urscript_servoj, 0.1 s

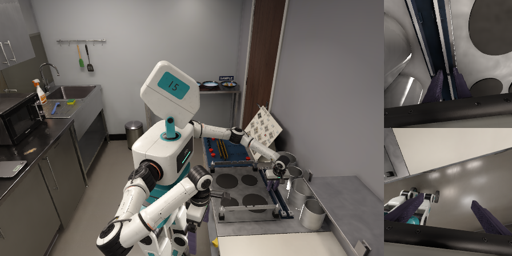R joints 113 74 -81 120 -67 113 -128, 329 -330 311, 0 0 -100, 0 -100 0, 128. L joints 76 29 -89 51 -106 89 -44, 576 345 20, -10 24 -97, -92 -39 0, 26. Torso joints 400. Base. Camera 506 -867 1046, -31 82 -47, 94 35 -1
servoj([1.9802, 1.2871, -1.4160, 2.0983, -1.1711, 1.9724, -2.2381]) # right
rq_move(0) # right
servoj([1.3320, 0.5078, -1.5522, 0.8825, -1.8553, 1.5524, -0.7673]) # left
rq_move(203) # left
set_torso([0.400])
set_base([0.000, 0.000, 0.0000])

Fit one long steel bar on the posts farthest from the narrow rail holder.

servoj([1.9799, 1.2861, -1.4163, 2.0975, -1.1714, 1.9723, -2.2380]) # right
servoj([1.3318, 0.5069, -1.5520, 0.8802, -1.8551, 1.5520, -0.7686]) # left
rq_move(255) # left
set_base([0.000, 0.000, 0.0001])
